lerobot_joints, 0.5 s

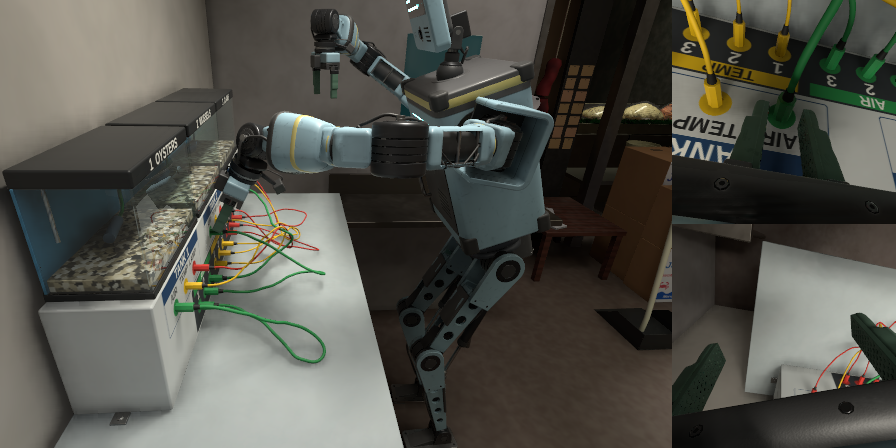R joints 145 51 -90 105 120 -109 36, 402 -258 377, -1 0 -100, -41 91 1, 110. L joints 120 42 -104 82 78 -63 46, 662 282 156, 46 1 -89, -1 100 1, 27. Torso joints 458. Base. Camera 476 1118 545, -8 -90 -42, -100 8 3
{"right_j1.pos": 145.3, "right_j2.pos": 50.8, "right_j3.pos": -90.4, "right_j4.pos": 105.2, "right_j5.pos": 120.5, "right_j6.pos": -109.4, "right_j7.pos": 35.5, "right_grip.pos": 100, "left_j1.pos": 119.7, "left_j2.pos": 41.6, "left_j3.pos": -104.1, "left_j4.pos": 82.4, "left_j5.pos": 78.5, "left_j6.pos": -63.3, "left_j7.pos": 45.8, "left_grip.pos": 24, "t1.pos": 457.6, "forward.pos": 0.0, "left.pos": 0.0, "turn_left.pos": 0.0}

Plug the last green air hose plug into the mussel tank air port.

{"right_j1.pos": 145.6, "right_j2.pos": 50.7, "right_j3.pos": -90.2, "right_j4.pos": 105.0, "right_j5.pos": 120.6, "right_j6.pos": -109.6, "right_j7.pos": 35.5, "right_grip.pos": 100, "left_j1.pos": 131.2, "left_j2.pos": 45.8, "left_j3.pos": -102.0, "left_j4.pos": 90.8, "left_j5.pos": 86.1, "left_j6.pos": -74.9, "left_j7.pos": 46.2, "left_grip.pos": 44, "t1.pos": 456.1, "forward.pos": 0.1, "left.pos": 0.0, "turn_left.pos": 0.0}
